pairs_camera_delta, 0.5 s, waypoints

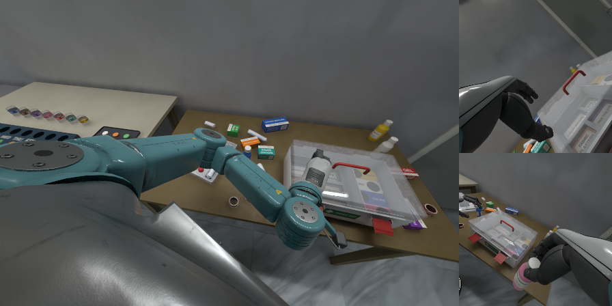R 615 139 207, -36 61 70, 11 -72 68, 20, tips 15 28 124, 21 63 126, 3 64 126. L 240 59 447, 32 12 94, -42 91 2, 66, tips 15 -6 124, 21 -87 125, 4 -87 125. Base. Camera 593, 0 -64 -77

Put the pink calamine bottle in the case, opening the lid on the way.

R: position x=+0 y=+0 z=+0 grip=-15 thumb thumb_x=+0 thumb_y=+7 thumb_z=-1 index index_x=+0 index_y=-3 index_z=-1 middle middle_x=+1 middle_y=-5 middle_z=-2 | L: position x=+26 y=+84 z=+31 rotation rx=+12.6 ry=+3.8 rz=-7.1 grip=+1 thumb thumb_x=+0 thumb_y=+0 thumb_z=+0 index index_x=+0 index_y=+0 index_z=+0 middle middle_x=+0 middle_y=+0 middle_z=+0 | base forward=+0 left=+0 turn_left=+0.0
